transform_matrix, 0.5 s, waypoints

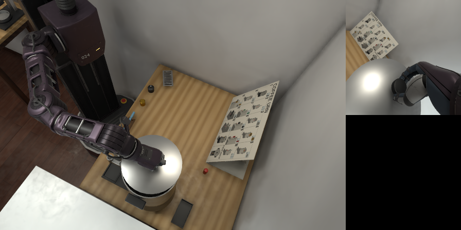R 668 -125 384, 0 1 -100, 80 60 0, 29, tips 13 16 105, 20 59 105, 6 57 105, -8 36 47, -18 35 43. Base. Camera 861 -264 1152, -31 35 -88, 68 73 5
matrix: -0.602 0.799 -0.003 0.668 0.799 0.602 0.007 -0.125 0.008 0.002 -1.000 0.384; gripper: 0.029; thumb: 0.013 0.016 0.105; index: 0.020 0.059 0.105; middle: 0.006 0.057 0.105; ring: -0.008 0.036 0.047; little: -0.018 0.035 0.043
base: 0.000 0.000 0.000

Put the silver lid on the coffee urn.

matrix: -0.602 0.798 0.003 0.672 0.798 0.602 0.001 -0.132 -0.001 0.002 -1.000 0.381; gripper: 0.014; thumb: 0.014 0.045 0.095; index: 0.018 0.046 0.101; middle: 0.005 0.042 0.098; little: -0.018 0.034 0.043
